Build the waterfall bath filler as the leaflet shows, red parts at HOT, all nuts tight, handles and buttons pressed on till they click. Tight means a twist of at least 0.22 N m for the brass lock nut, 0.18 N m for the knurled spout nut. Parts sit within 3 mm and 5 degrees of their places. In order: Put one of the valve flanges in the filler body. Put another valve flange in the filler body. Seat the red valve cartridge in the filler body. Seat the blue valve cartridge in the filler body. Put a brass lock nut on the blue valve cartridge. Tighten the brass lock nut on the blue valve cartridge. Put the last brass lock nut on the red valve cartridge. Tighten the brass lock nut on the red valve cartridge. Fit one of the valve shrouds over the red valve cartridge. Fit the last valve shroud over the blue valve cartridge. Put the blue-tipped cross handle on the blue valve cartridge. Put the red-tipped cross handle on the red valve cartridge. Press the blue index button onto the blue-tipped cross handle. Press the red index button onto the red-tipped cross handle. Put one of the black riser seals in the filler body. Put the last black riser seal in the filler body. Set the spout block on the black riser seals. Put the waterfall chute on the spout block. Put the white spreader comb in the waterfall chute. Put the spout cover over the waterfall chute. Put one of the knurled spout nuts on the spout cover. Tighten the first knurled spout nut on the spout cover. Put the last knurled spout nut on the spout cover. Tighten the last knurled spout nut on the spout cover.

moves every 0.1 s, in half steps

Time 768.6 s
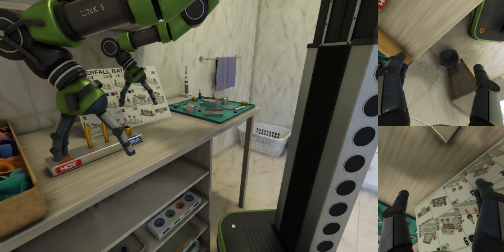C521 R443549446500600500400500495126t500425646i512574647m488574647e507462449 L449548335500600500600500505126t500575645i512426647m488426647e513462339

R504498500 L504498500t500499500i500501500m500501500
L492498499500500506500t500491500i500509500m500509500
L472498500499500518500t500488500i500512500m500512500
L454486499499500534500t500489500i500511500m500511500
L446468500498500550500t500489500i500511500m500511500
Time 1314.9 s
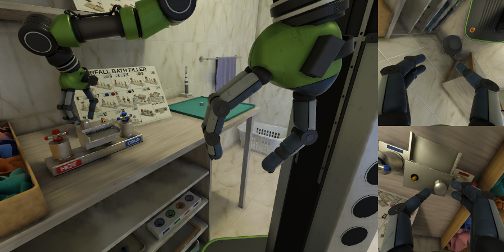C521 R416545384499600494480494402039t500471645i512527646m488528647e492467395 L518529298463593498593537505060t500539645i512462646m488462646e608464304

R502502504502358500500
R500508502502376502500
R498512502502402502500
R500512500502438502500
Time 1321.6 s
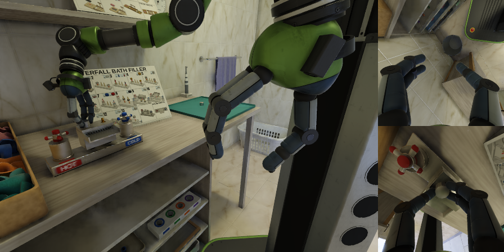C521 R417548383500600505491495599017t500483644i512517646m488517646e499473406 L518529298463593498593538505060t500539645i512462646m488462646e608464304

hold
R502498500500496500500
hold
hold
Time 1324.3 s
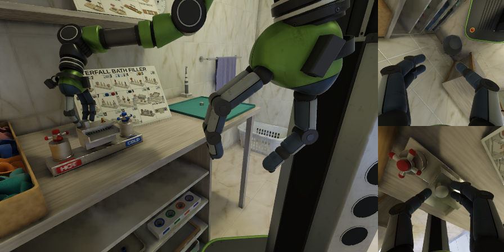C521 R416546384500600505500495600036t500473645i512526646m488526647e501474406 L518529298463593498593538505060t500539645i512462646m488462646e608464304

R506456506500502500500
R518440523500506500500
R531436542500510500500
R544452559500512500500
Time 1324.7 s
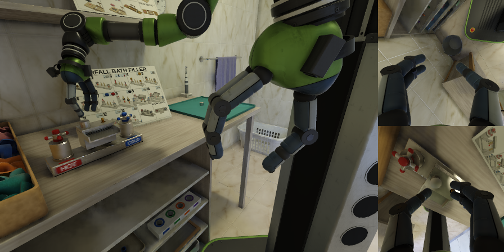C521 R419538388500600505504495600036t500473645i512526646m488526647e505476407 L518529298463593498593537505060t500539645i512462646m488462646e608464304

R545476564500512498500
R538502553500510498500
R525514536
R513514517
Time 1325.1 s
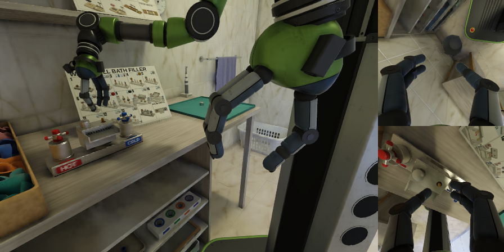C521 R424537396500600505509495600036t500473645i512526646m488526647e511478410 L518529298462593498593538505060t500539645i512462646m488462646e608464304

hold
hold
hold
hold
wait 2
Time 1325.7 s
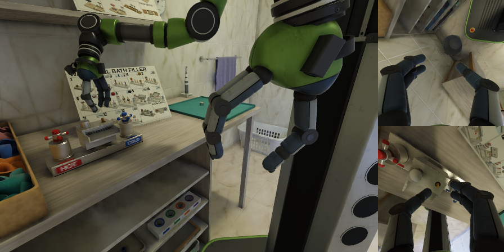C521 R424538396501600505509495599036t500473645i512526646m488526647e512479410 L518529298463593498593538505060t500539645i512462646m488462646e608464304

R502500500
R502502500
hold
hold
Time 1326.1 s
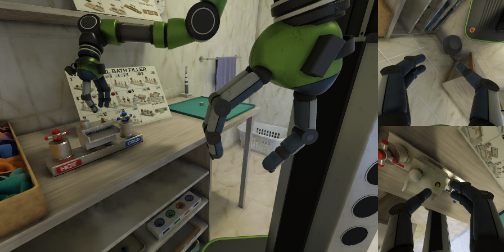C521 R424539396501600505509495599036t500473645i512526646m488526647e512479410 L518529298463593498593538505060t500539645i512462646m488462646e608464304

hold
hold
B496496500
B487487500
B478478501
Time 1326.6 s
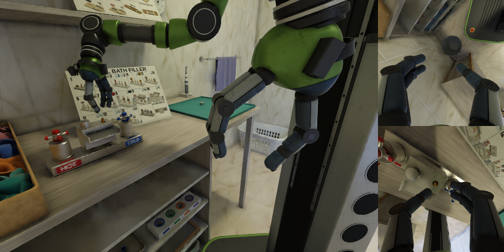C521 R427539398501600506509494599036t500473645i512526646m488526647e514479413 L520530301463593499593537505060t500539645i512462646m488462646e610464306

B476477501
B482483501
hold
R491502489
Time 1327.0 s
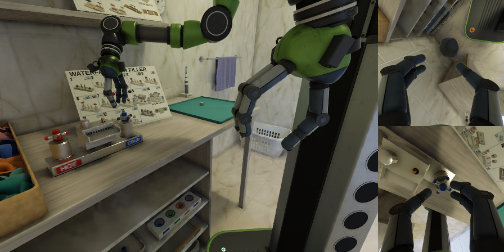C521 R436538408500600504509496600036t500473645i512526646m488526647e521479420 L529528310462592497592538505060t500539645i512462646m488462646e618464314

hold
hold
hold
hold
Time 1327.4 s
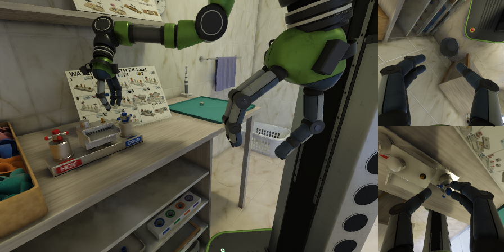C521 R432539404501600505508495599036t500473645i512526646m488526647e520479420 L526530307463593499593537505060t500539645i512462646m488462646e617464313

hold
hold
hold
hold
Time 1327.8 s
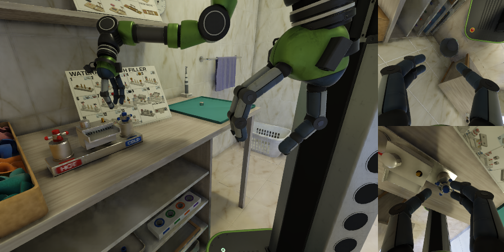C521 R434538406500600505509495600036t500473645i512526646m488526647e521479420 L527529308462593498592538505060t500539645i512462646m488462646e617464313

hold
hold
hold
R509478509500496500500
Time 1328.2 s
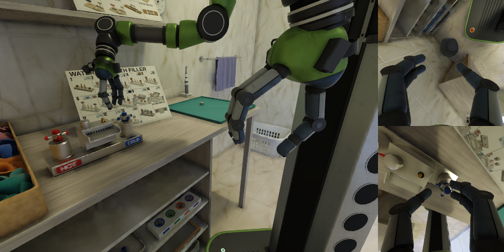C521 R433539405501600505508495600036t500473645i512526646m488526647e521479420 L526529308463593498593537505060t500539645i512462646m488462646e617464313

R517464519500490500500
R533464547500472500500
R552478578500454502500
R572496606503442508500
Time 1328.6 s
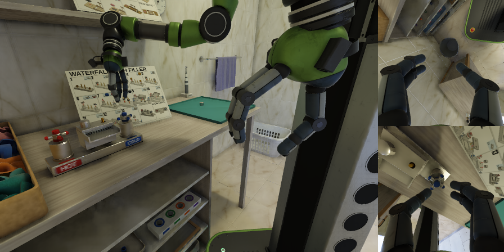C521 R438534414499600505492495600036t500473645i512526646m488526647e523479421 L527529308463593498593537505060t500539645i512462646m488462646e617464313

R587508621507438515500
R595518627516440527500
R599522630523440536500
R601524630533434537500
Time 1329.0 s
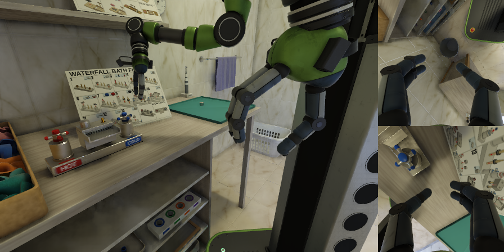C521 R450536432484598509465486593036t500473645i512526646m488526647e537483424 L527529308463593498593538505060t500539645i512462646m488462646e617464313

R599524630542428531500
R597524630547416520500
R594526631548408506500
R592526631545402489500
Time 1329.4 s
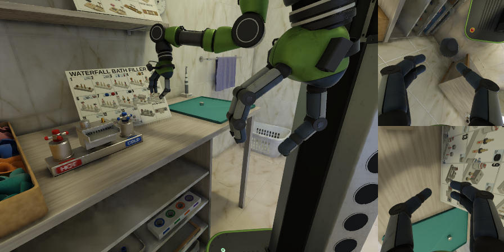C521 R466540456462591518430459558036t500473645i512526646m488526647e552484420 L527529308462593498593538505060t500539645i512462646m488462646e617464313

R592526633538400475500
R592526633527402462500
R590524635516408451500
R590524637500418446500
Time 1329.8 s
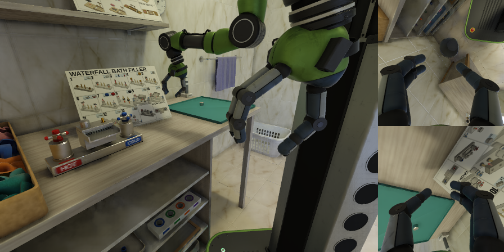C521 R480545477471595513405470507036t500473645i512526646m488526647e551484421 L527529308462593498593538505060t500539645i512462646m488462646e617464313

R588524639488428443500
R588522639486434451500
R590522637489432465500
R592522635494428479500
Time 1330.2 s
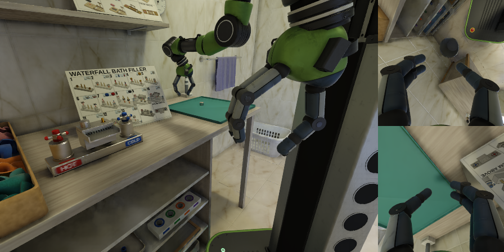C521 R493549499492600499404492472036t500473645i512526646m488526647e541483432 L527529308463593498593538505060t500539645i512462646m488462646e617464313

R594524633499424490500
R594524633502420494500
R594524633504420498500
R590526631504422498500
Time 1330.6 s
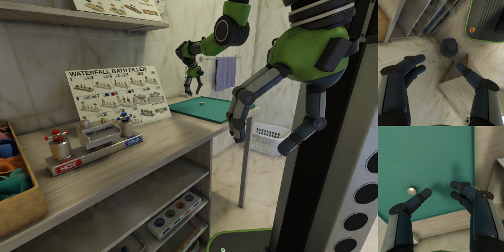C521 R508553521496600495425493434036t500473645i512526646m488526647e541482439 L527529308462593498593538505060t500539645i512462646m488462646e617464313

R585530625504426500500
R570536606504438500500
R556540582506450500500
R534538551
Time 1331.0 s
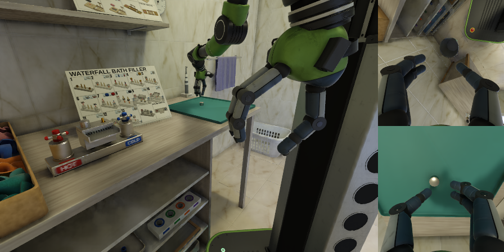C521 R518559537497600494451494413036t500473645i512526646m488526647e542480447 L527529308462593498593538505060t500539645i512462646m488462646e617464313

R518534525504484500500
R505524508
hold
R500506500
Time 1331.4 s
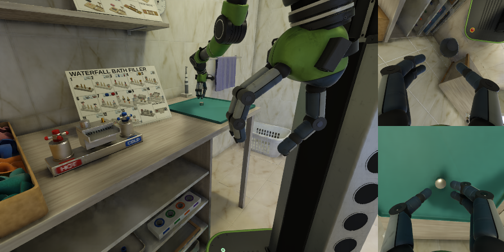C521 R519563540498600495454494411036t500473645i512526646m488526647e541479450 L527529308462593498593538505060t500539645i512462646m488462646e617464313

hold
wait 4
R500498496
R498498496
hold
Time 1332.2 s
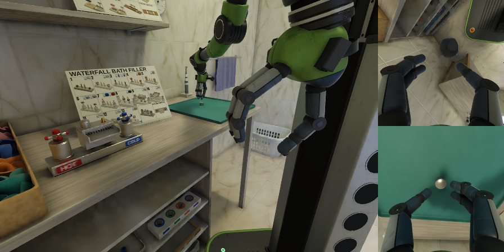C521 R519563540497600495454495411036t500473645i512526646m488526647e541479450 L527529308462593498593538505060t500539645i512462646m488462646e617464313

hold
hold
R500508496
R500518496
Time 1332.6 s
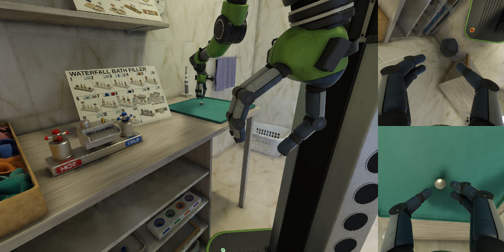C521 R519564539497600495454495411036t500473645i512526646m488526647e541479450 L527529308462593498593538505060t500539645i512462646m488462646e617464313

R500532496502498498500
R500540498
R500540498
R500536498
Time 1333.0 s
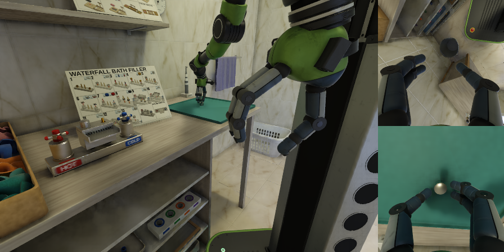C521 R519570539498600496455496411036t500473645i512526646m488526647e540478452 L527529308462593498593538505060t500539645i512462646m488462646e617464313

R500524498
R502516498
hold
hold
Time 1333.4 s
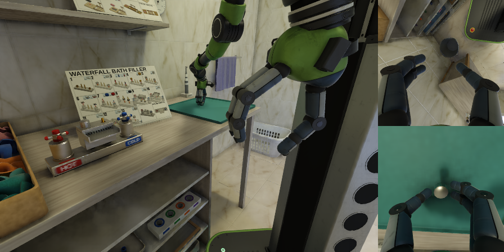C521 R519573539498600496455496411036t500473645i512526646m488526647e540477454 L527529308462593498593538505060t500539645i512462646m488462646e617464313

hold
R500498498
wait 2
Rt500504500i500495500m500495500
hold
Rt500504500m500495500
Rt500504500i500495500m500495500
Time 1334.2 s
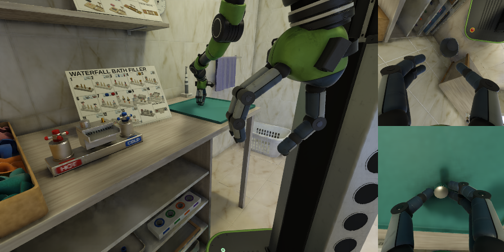C521 R519573539498600496455496411028t500477645i512522646m488521647e540477454 L527529308462593498593538505060t500539645i512462646m488462646e617464313

Rt500504500i500495500m500495500
Rt500504500m500495500
Rt500499500i500495500m500495500
Rt500501500i500499500m500498500
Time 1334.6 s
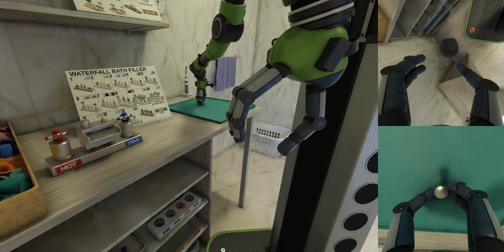C521 R519573539498600496455496411022t500478645i512517647m488517647e540477454 L527529308462593498593538505060t500539645i512462646m488462646e617464313

Rt500510497i500493498m500492497
Rt500521491i500487494m500486493
Rt500527487i500481492m500480491
Rt500524488
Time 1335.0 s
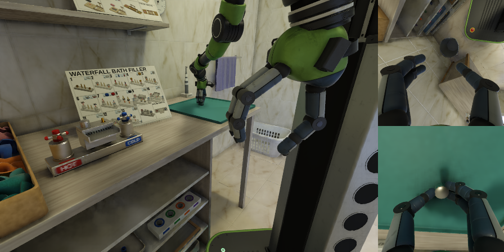C521 R519573539498600496455496411017t500482644i512516646m488516646e540477454 L527529308462593498593538505060t500539645i512462646m488462646e617464313

Ri500481492m500479491
hold
Rt500523490
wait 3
R500496498
R500494498
R500488498
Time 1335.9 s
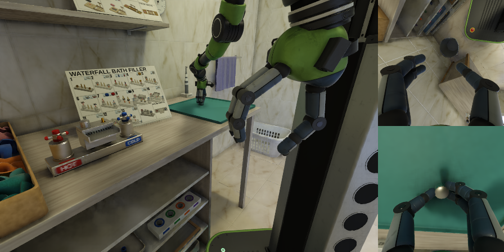C521 R519573539498600496455496411017t500482644i512516646m488516646e540477454 L527529308462593498593538505060t500539645i512462646m488462646e617464313

R500484498
R497474492500498500500
R491466481500494500500
R477458460500486500500
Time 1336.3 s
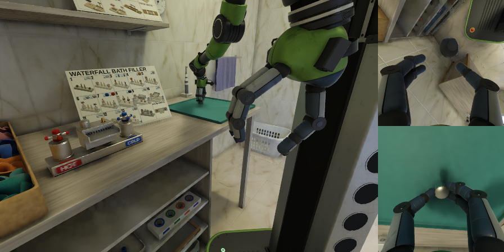C521 R519570538498600496456496410017t500482644i512516646m488516646e541478451 L527529308462593498593538505060t500539645i512462646m488462646e617464313

R459456437500474500500
R441458409500464500500
R426462388500454500500
R417464373498450502500
